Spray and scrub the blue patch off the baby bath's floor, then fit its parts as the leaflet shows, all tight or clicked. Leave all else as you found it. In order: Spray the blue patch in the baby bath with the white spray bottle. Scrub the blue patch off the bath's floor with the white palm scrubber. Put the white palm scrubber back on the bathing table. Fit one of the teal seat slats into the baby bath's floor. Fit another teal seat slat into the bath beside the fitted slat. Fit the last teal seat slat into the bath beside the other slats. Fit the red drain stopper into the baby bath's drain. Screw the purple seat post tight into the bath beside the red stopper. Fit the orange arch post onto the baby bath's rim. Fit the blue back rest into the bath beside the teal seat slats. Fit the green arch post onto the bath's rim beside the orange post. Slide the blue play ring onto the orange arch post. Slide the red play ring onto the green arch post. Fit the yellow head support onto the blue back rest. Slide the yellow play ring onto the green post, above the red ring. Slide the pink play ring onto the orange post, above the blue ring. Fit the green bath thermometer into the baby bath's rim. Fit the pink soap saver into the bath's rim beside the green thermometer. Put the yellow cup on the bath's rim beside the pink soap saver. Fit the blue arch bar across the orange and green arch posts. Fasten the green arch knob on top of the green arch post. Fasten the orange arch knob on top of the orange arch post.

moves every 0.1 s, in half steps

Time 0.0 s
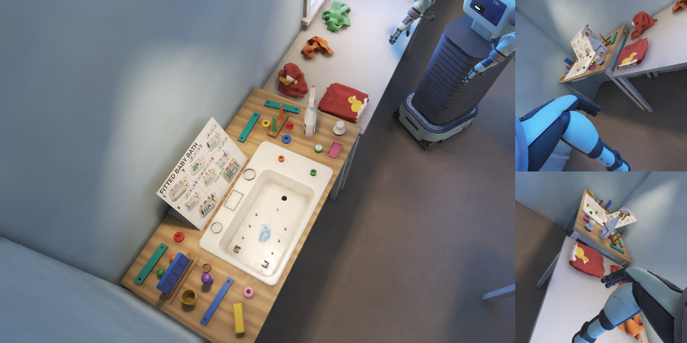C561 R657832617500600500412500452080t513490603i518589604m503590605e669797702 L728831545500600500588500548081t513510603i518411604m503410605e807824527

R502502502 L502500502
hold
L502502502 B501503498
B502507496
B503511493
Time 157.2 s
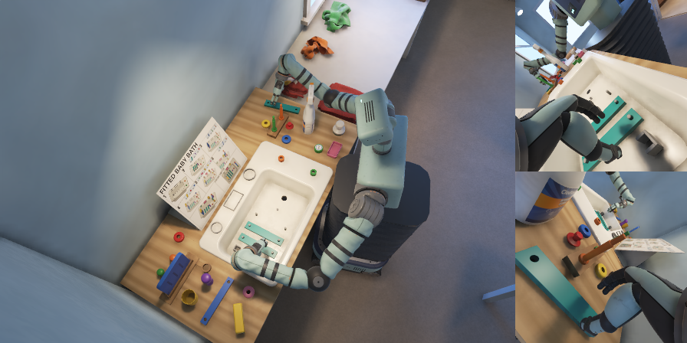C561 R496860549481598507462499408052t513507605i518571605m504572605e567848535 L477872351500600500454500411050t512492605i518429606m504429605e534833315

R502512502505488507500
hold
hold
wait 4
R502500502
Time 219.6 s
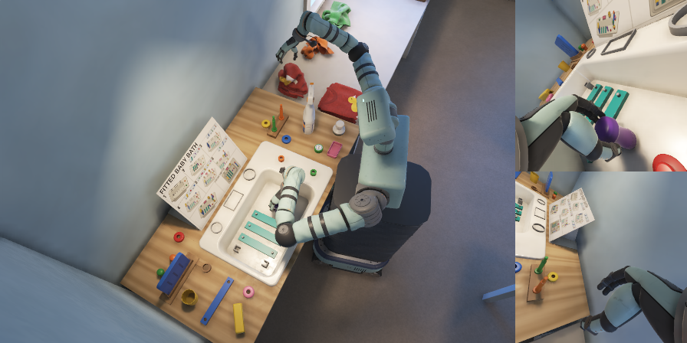C561 R511797554500600500402500480050t512508605i518571606m503571605e592797559 L495877408500600500569500572046t513490604i518431606m503432606e505819353

L502502500498406500500
L500500500500398500500
L500500498500398500500
L503502497500398500500
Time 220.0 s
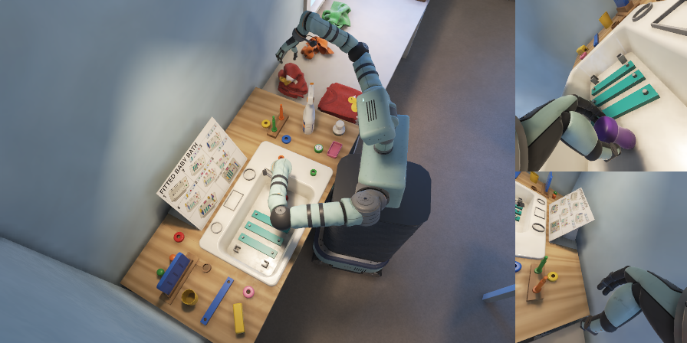C561 R511797554500600500402500480050t512508605i518571606m503571605e592797559 L495877408500600500501500600045t513489604i518432606m503432606e502807365

L503502497500398500500e498488510
L500502498500398498500
L500502498500400500500
L500500498500400500500
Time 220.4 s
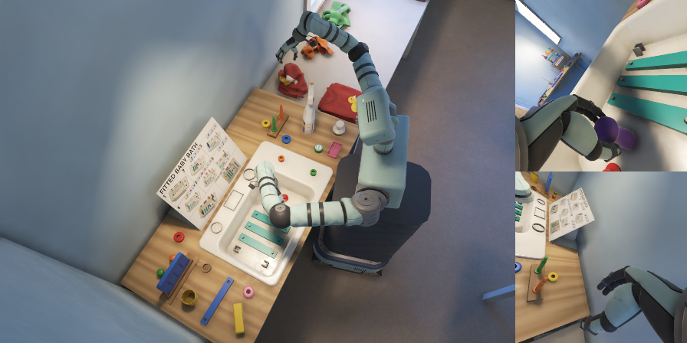C561 R511797554500600500402500480050t512508605i518571606m503571605e592797559 L495877408500600499429500571045t513489604i518432606m503432606e502806365

L503500497500400500500
L503502497502400500500
L501502496502400500500
L501502496500398500500e517496432
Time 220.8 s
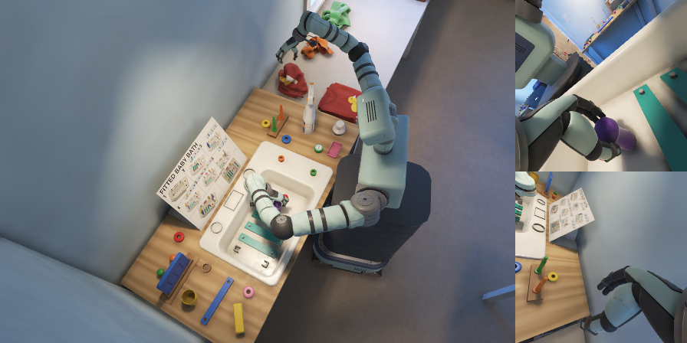C561 R511797554500600500402500480050t512508605i518571606m503571605e593797559 L495877408500600500400500500045t513489604i518432606m503432606e503806353

L503502497500398500500
L503502497502400500500
L503502497502400500500e530486427
L503502497500400500500
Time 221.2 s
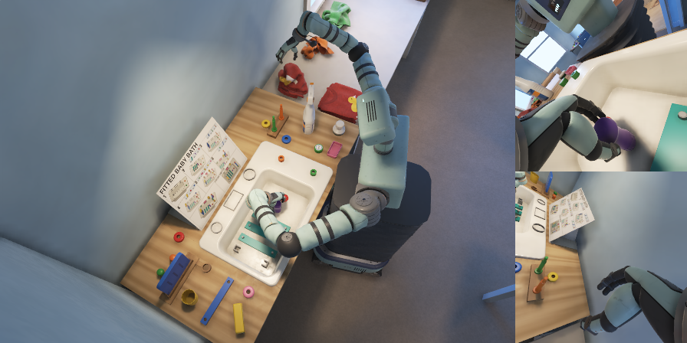C561 R511797554500600500402500480050t512508605i518571606m503571605e593797559 L495877408501600499430500428045t513489604i518433606m503432606e509804337

L502502498500400502500t500495500i500505500m501506500
L503504497499400504500e524450464
L504502499502424502500t500495500i500505500
L506498501504466501500t500496500i500501500m500501500
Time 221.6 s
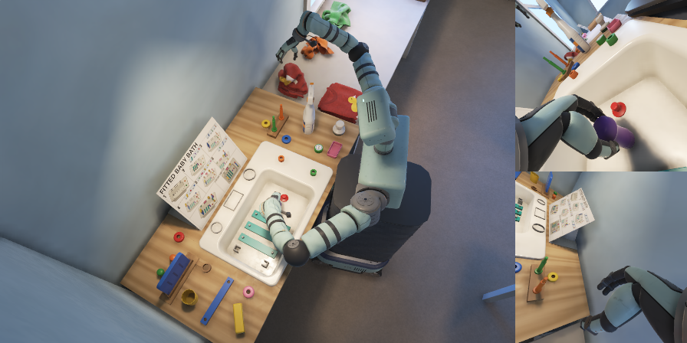C561 R512796554500600500402500480050t512508605i518571606m503571605e593797559 L495878408500600499494499400037t513486604i518436606m504436606e514795329

Li499503499m500502499
Lt501488498i499508498m500505498
Lt502480496i499513497m500507498
L502500498500524500500t502478495i499515497m500508498
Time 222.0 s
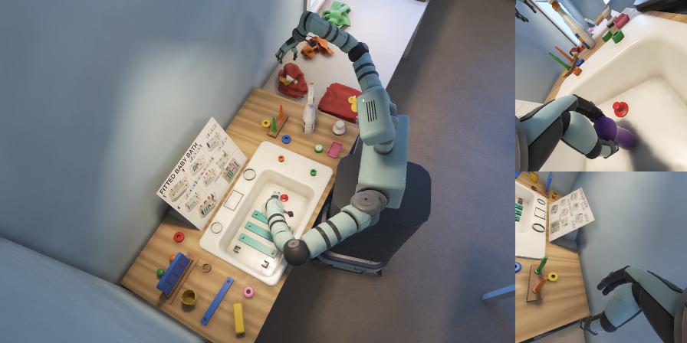C561 R511797554500600500402500480050t512508605i518571606m503571605e592797559 L495878408500600500497500400035t512485605i518437605m504437605e514794328

L502500498500564500500t502478494i499515497m500509498
L502500498500592500500i500516497e479546530
L502498498502602500500
L504498501502604500500e465524566
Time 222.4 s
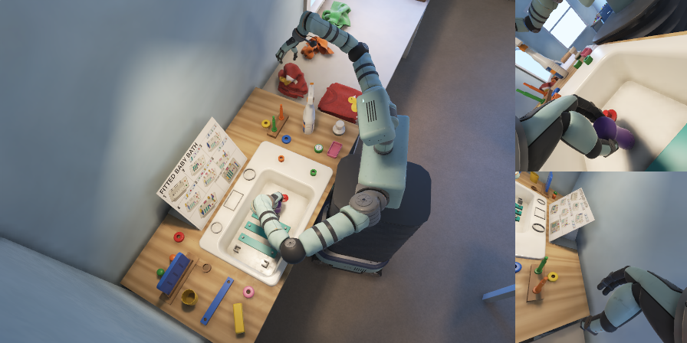C561 R511797554500600500402500480050t512508605i518571606m503571605e592797559 L495878408500600500439500421033t513484604i518438606m503438605e511804334

L504498501500602500500
L504498499500586500500
L504498499500558500500
L502498498498540502500
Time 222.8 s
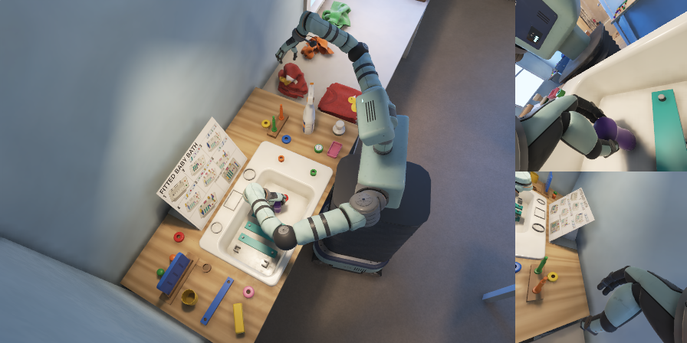C561 R511797554500600500402500480050t512508605i518571606m503571605e593797559 L495878408501600501404501472033t513485604i519439606m503439605e505807346

L502498498498536502500e490490535
L502498498500534502500
L502498498500534502500
L504498499498548502500
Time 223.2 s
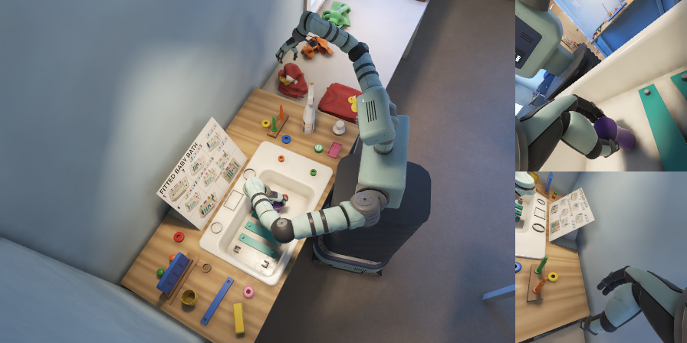C561 R511797554500600500402500480050t512508605i518571606m503571605e593797559 L495878408501600501400501499033t513485604i519439606m503439605e504806353

L504498499500576502500
L502498498500596500500
L502498498500602500500
L504496499500602502500e496490540
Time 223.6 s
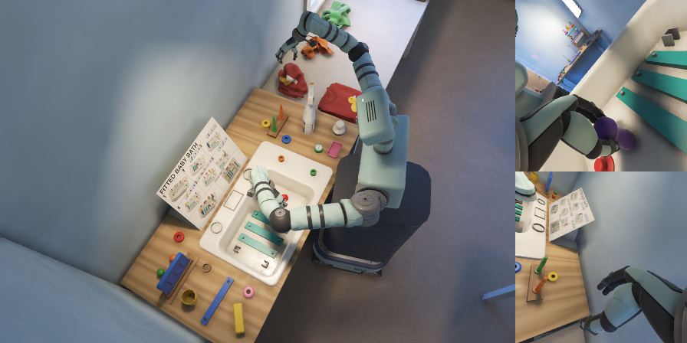C561 R511797554500600500402500480050t512508605i518571606m503571605e593797559 L495878408501600501421501561033t514485604i519439606m503439605e502807363

L504496499500604502500
L502498498500604502500
L502496498502602502500t499477494i498514496m500506498
L502496498502602502500
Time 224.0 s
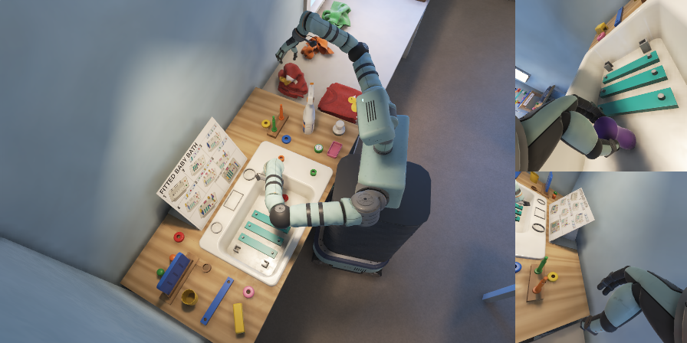C561 R511797554500600500402500480050t512508605i518571606m503571605e593797559 L495878408501600500489500599033t514484604i518438606m503439605e502808366

L502498498500602500500
L504496499500602500500t499488498i500507499m500503499
L504496499502602500500t501500500i501500500m501500500e520562435
L505496497502578502500t500502500i501500500m501500500
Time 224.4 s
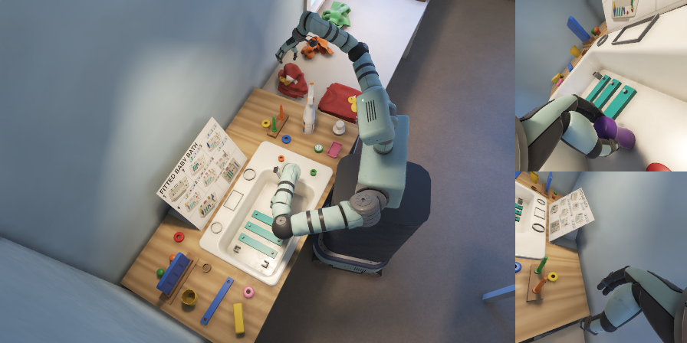C561 R511797554500600500402500480050t512508605i518571606m503571605e593797559 L495878408502600499563499578035t514484605i518436606m503437606e504818356

L503496497501536504500t500503500i501500500m501500500
Lt499502500i500499500m500499500
Lt500502500i500499500m500498500
Lt499503500i499496499m500495499
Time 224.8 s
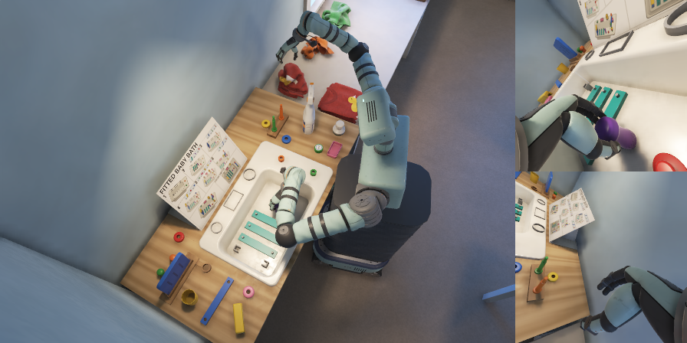C561 R511797554500600500402500480050t512508605i518571606m503571605e592797559 L495877408500600499574500567040t514487605i519434606m504436606e506821352

Lm500495499
Lt499501500
L501504496t499500500i499500500m500499500
Li500501500m500501500
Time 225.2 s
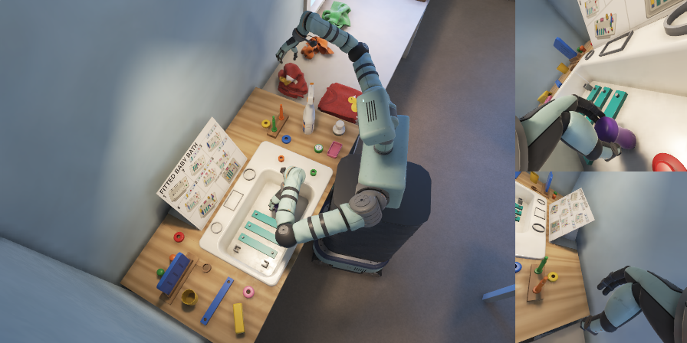C561 R511797554500600500402500480050t512508605i518571606m503571605e592797559 L495877408500600500574500567046t514489605i518431605m504431605e506822352

hold
hold
L502502498500456498500
L502502498500414498500
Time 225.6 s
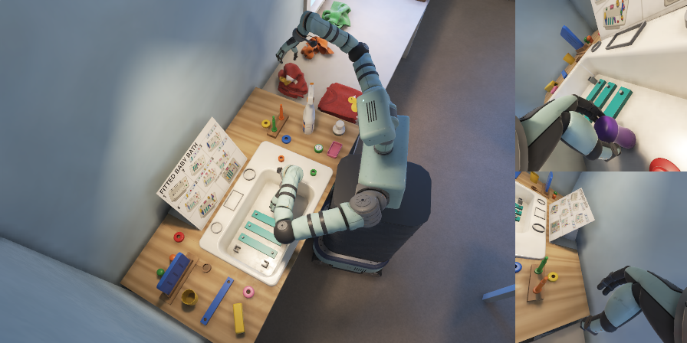C561 R512796554500600500402500480050t512508605i518571606m503571605e592797559 L495878408501600500557499582045t513489605i518432605m504432605e505819355

L500500498500400500500
L500500498500396502500
L500500498498396500500
L500502498500398500500e498484518
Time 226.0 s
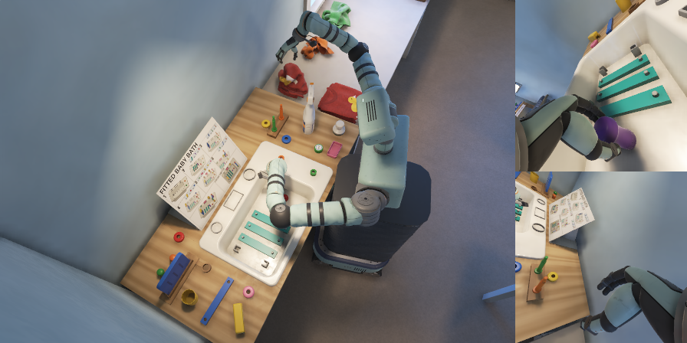C561 R511797554500600500402500480050t512508605i518571606m503571605e592797559 L495878408500600500481500598045t513489605i518432605m504432605e502807366

L501502496500400500500
L501502496500400500500
L500502498500398500500
L502502498500400500500
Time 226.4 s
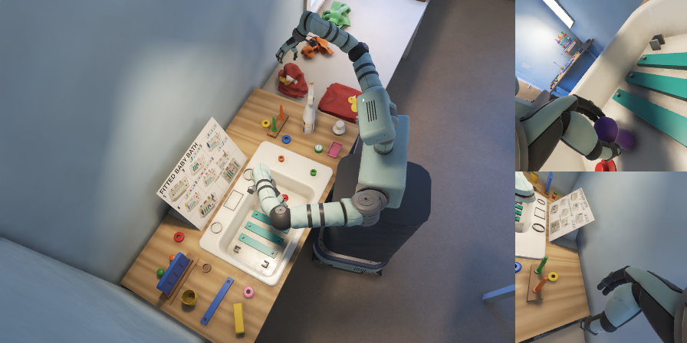C561 R511797554500600500402500480050t512508605i518571606m503571605e593797559 L495878408500600499417500555045t513489605i518432605m504432605e502806364

L503502497500400500500
L501502496502400500500
L500500498502400500500
L503502497500400500500e520494427
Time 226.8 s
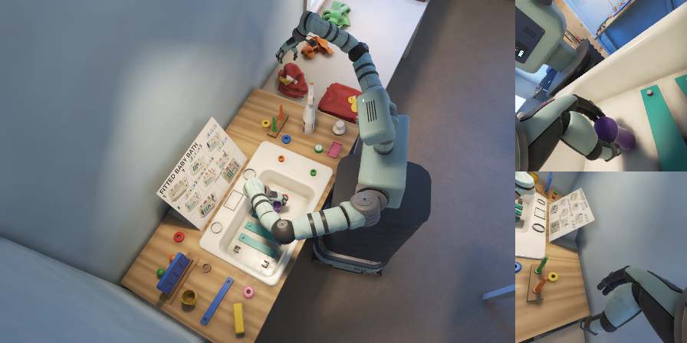C561 R511797554500600500402500480050t512508605i518571606m503571605e593797559 L495878408500600499402500480045t513489605i518432605m504432605e504807351

L503502497500400500500
L503502497502400500500
L503502497502400500500e532480427
L503502497500400502500t500497500i500503500m500503500
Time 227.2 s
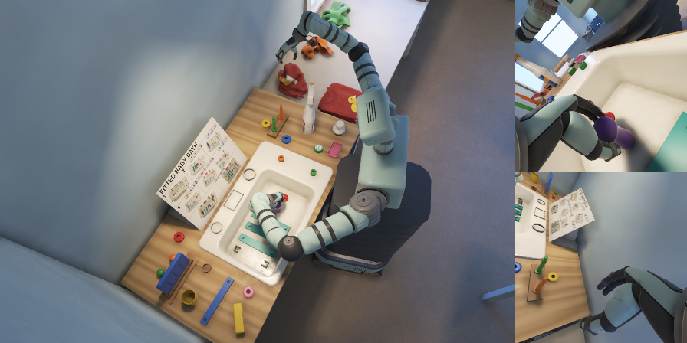C561 R511797554500600500402500480050t512508605i518571606m503571605e592797559 L495878408501600499437500422045t513489605i518432605m504432605e510804335

L503502497500398502500t500495500i500505500m500505500
L504500499502406502500m500505500e520448472
L506500499502444500500t500495500i500499500m500505500
L504500499502484500500t500496500i500499500m499500500
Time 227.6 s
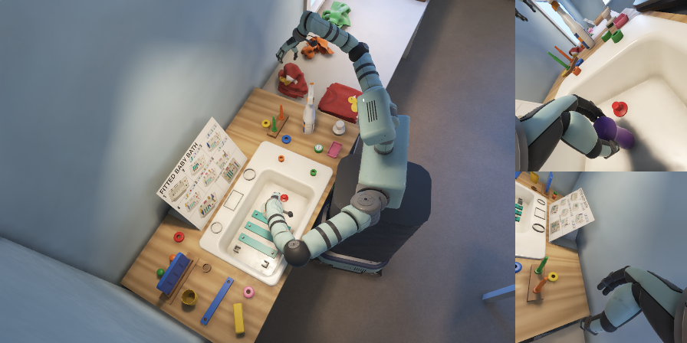C561 R512796554500600500402500480050t512508605i518571606m503571605e593797559 L495878408501600499496499400037t513485605i518435605m504436605e514795328

Li500503500m500501500
Lt501488498i499509499m500504499
L504502499500508500500t501481495i499514498m501508498
L502502498500544500500t501479494i499514497
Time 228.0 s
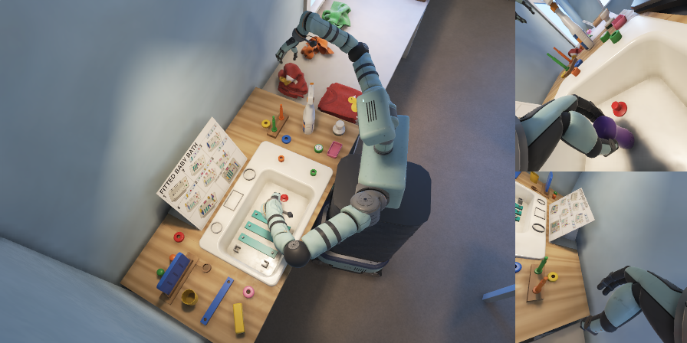C561 R511797554500600500402500480050t512508605i518571606m503571605e592797559 L495878408501600499490499401033t513482604i517436605m503437605e514796328

L502500500500582500500t501478494i500515497m500510497
L504500501502598500500t501479494e475538542
L504500501502602500500i500515497
L504498501500604500500
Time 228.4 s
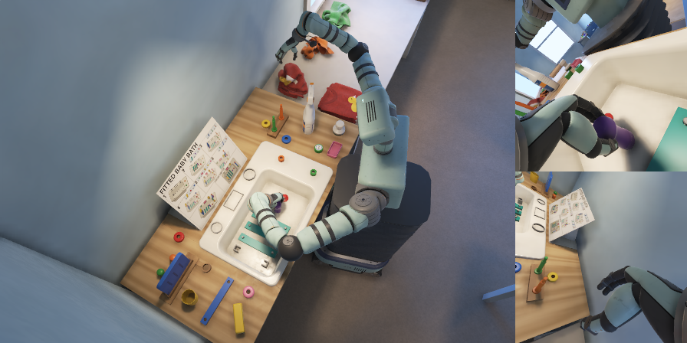C561 R511797554500600500402500480050t512508605i518571606m503571605e593797559 L495878408501600500425501434033t513483604i518438605m503438605e510805336

L504498499500604500500e467510579
L504498499500602502500
L504498499500602502500
L502498498500602502500
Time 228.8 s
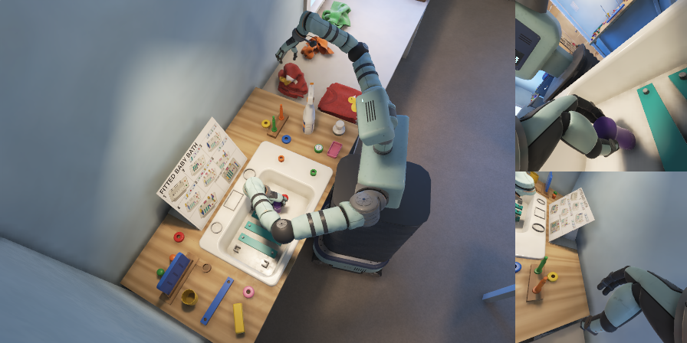C561 R511797554500600500402500480050t512508605i518571606m503571605e593797559 L495878408501600501400501497033t514484605i518438605m503439605e504808352

L502498498498602502500i499512497m501507498e487490571
L503498497498604502500
L503498497500598502500t496477494i500513497m501506498
L503498497500574502500
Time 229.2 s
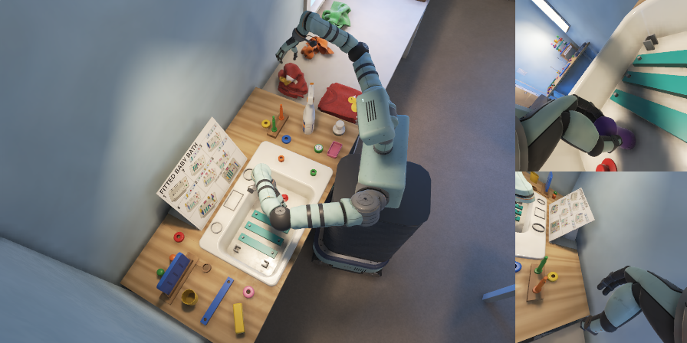C561 R511797554500600500402500480050t512508605i518571606m503571605e593797559 L495879408501600501431500572031t521482604i517438605m503440605e502807363

L502496498500550502500t490478494
L504496499500538502500t488479494
L504500499500486500500
Lt486480494m502508498
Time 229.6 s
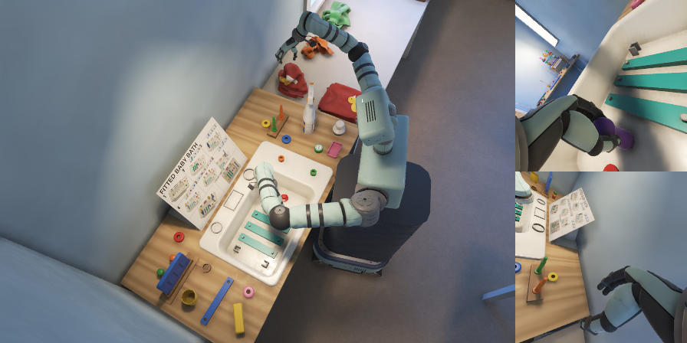C561 R511797554500600500402500480050t512508605i518571606m503571605e593797559 L494879408502600501436501577030t518481604i518439605m503439605e502808365

hold
hold
hold
L506500501500514502500
L506500501500528502500t488480493
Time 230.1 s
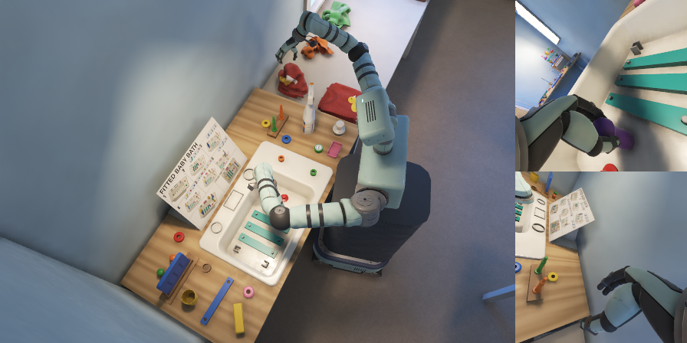C561 R511797554500600500402500480050t512508605i518571606m503571605e593797559 L494879408502600501439501579030t518481605i518440605m504439605e502808365

L508500502500532502500
L506498501500530502500
L508498502502520502500
hold
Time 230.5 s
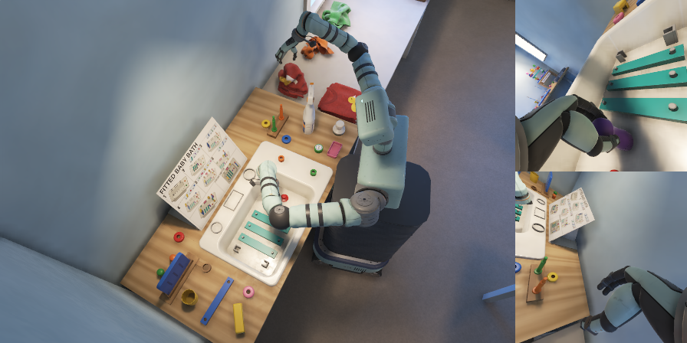C561 R511797554500600500402500480050t512508605i518571606m503571605e593797559 L494879408502600501455500590028t518480604i518441605m504439606e502808365

hold
hold
R501520484500490500500t500502500i500498500m500497501 Lt493487497i500507499m500507498
R497542467500480500500t500508500i500492500m500495501 L508498502500500502500t496495499i500502499m500502499
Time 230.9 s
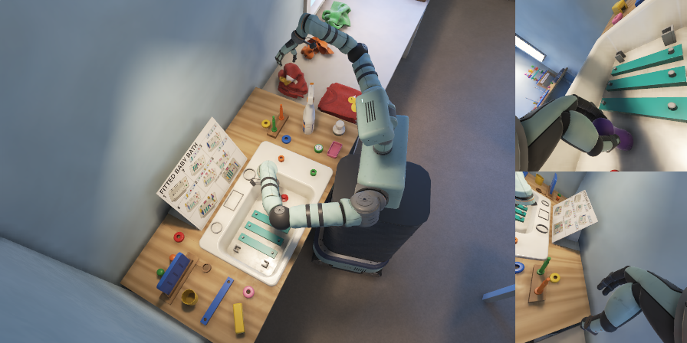C561 R510800551500600500403500474048t512509605i518570606m503569605e593798559 L494879408502600501456500590028t520480604i518440605m504439606e502808365

R494558454500472500500t500509500i500496500m500495500 Lt500501500i500499500m500499500
R489568445500466500500t500504500i500495500m500494500 Lt499501500i500499500m500498500
R486572440500464502500t500504500i500496500m500495500 L504498499t498502500i500499500m500498500
R485574437500464502500t501503499i500495499m500498499 L502494498t497502500i500498500m500498500
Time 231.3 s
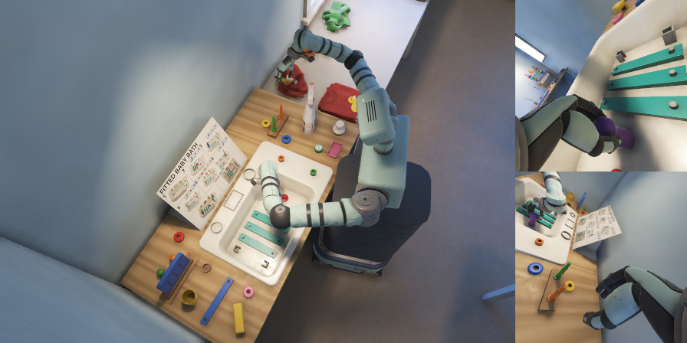C561 R507815539499600500413500451034t512516605i518563606m503563606e589808558 L495879408502600501456500590034t521484604i518438605m504437606e502808366

R485574437500462500500t500501500i500497500m500498500e461560483 L503474497t497505500i499495500m500495500
R484572439500464500500t500504499i500497499m500498499e458560479 L506450491t494511500i499489500m500491500
R487564446500468500500t501509498i500494499m500496499 L515442466t494510500
R491550457498474500500t500501500i500501500m500499500 L528446438t495506500i500495500
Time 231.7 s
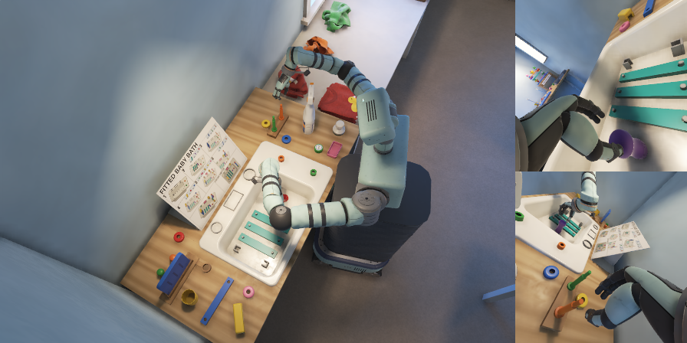C561 R504830527500600500429500430024t513522604i518558605m503560604e582821555 L497868403501600501456499590053t515493604i518427605m504428606e502800361

R496526472500486500500t500498501i500502501 L535458422
R500508490 L539466412
Ri500501500 L542470409
Rt500499500 L540472410
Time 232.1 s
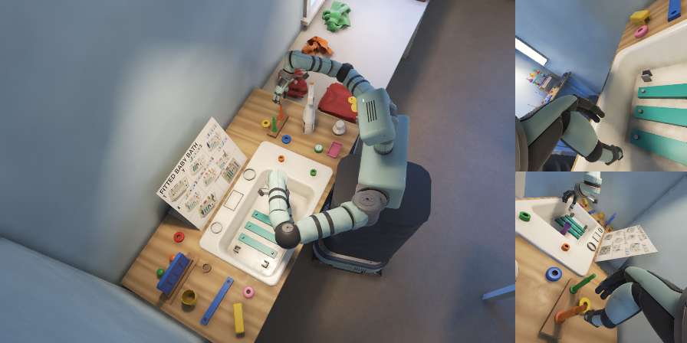C561 R503832525500600500432500427030t513518605i518561606m503561605e580823553 L504861387500600502456499590054t513494604i518428605m504427606e507792343

L535476422
L529480439
L516490465m500500499
L505500487
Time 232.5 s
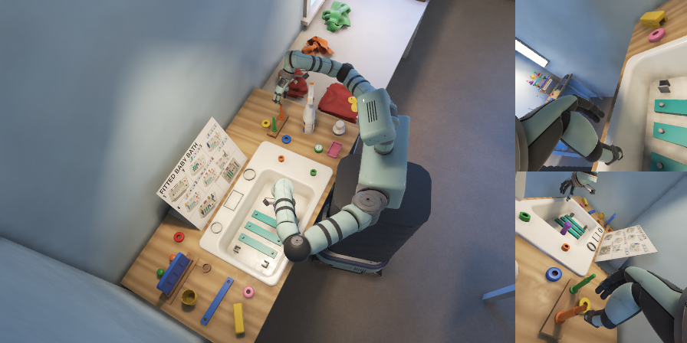C561 R503831525500600500431500427030t513518605i518561605m503561605e580823553 L510856374501600501456499590054t513494604i518428605m504427605e514787330

L502502498498500500500
L502502500
R502504498
R503520497
